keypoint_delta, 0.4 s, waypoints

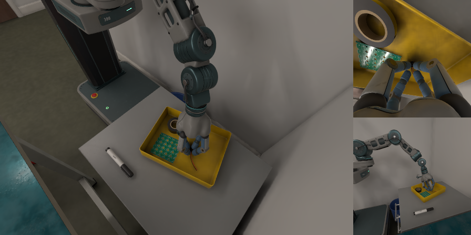R 62 547 219, 0 94 -34, 70 -24 -67, 15, tips 0 -17 158, 17 0 158, 0 17 158, -17 0 158. Camera 574, 2 85 53, 100 -2 0

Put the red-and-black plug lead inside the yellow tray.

R499465502482507517517494482t500483500i517500500m500517500r483500500
